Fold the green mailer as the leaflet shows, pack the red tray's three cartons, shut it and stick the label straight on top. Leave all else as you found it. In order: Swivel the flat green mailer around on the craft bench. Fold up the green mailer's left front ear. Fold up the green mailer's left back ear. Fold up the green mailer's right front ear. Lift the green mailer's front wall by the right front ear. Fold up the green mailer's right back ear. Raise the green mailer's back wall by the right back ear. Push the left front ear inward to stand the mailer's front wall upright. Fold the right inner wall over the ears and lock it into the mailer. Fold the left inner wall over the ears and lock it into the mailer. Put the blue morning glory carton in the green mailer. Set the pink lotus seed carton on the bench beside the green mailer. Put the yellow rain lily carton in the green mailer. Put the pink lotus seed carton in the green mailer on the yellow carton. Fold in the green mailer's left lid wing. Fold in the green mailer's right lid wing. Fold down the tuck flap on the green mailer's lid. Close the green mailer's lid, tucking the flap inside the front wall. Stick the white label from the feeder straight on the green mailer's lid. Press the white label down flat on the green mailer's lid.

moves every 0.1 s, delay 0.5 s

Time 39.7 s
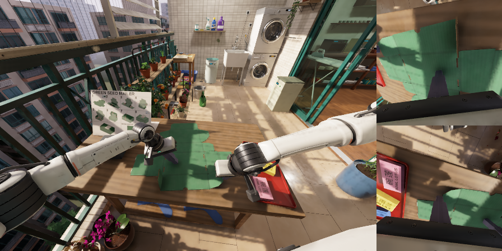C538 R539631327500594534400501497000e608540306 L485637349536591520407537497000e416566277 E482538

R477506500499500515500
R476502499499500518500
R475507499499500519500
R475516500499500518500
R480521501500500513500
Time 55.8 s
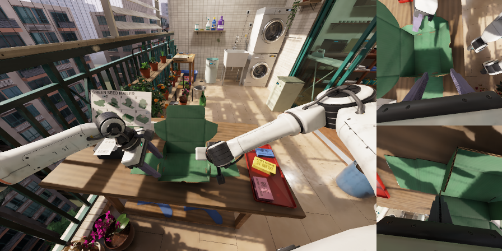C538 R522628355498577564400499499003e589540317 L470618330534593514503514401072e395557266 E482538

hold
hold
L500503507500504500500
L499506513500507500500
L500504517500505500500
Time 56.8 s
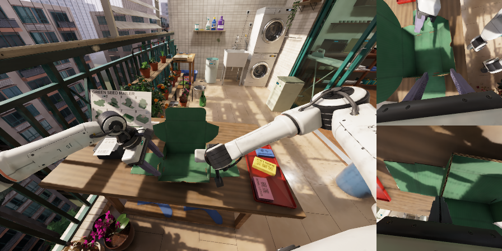C538 R522630353500578563400499501002e588541317 L470619333535593513498514401072e397558267 E482538

L498518517494500502500
L497522512489500502500
L497521506492500502500
L497521503
R502505497
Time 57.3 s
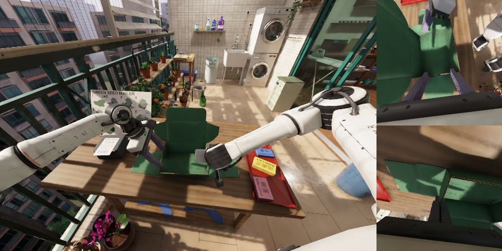C538 R523630353500578562400499502002e588541318 L471618343536593511496513401072e405557273 E482538

R502501497497500500510
R501501497
R500501499
hold
hold
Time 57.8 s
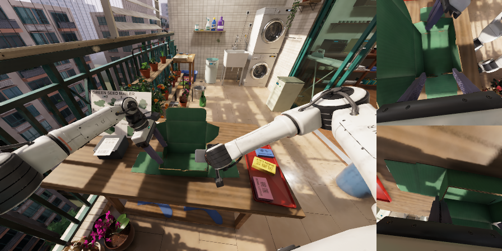C538 R523630354500578562400499502002e588541318 L471620348536593499496501400087e418556280 E482538

hold
R500498500499501500506
R503485488498504503500
R507472476496508508509
R515473477493516514500
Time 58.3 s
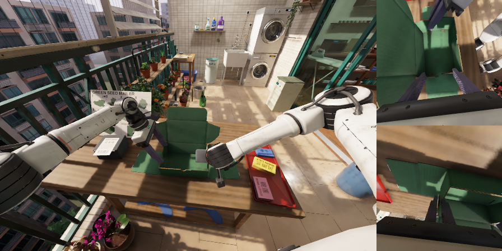C538 R523630352500580561400499502012e589540317 L471620349536593500496502400087e418556280 E482538

R521482485491523518508 L497522496499500502490
R524488492490527520500 L497522495498500502500
R524491495490528520507 L497523494
R526495497490529518500e532501471 L497521496498500503500
R528498500491530516506e526501473 L497521496
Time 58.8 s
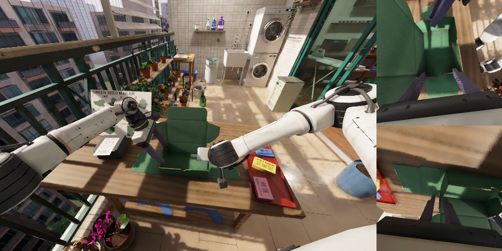C538 R525623346499581558401494508027e593538315 L471620349536593501496502400087e417556279 E482538

R530502505493531514500
R532506508495532512505
R534510510496533511500
R534512512497534511506
R535515514498534510500
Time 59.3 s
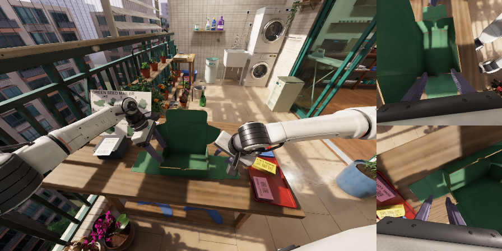C538 R538616341494589545424467556042e614538300 L471620348536593499497500400077e418556280 E482538

R534519513498532509500
R525527511499523507500
R515532509500512504500
R506522505500505501500
R501508502
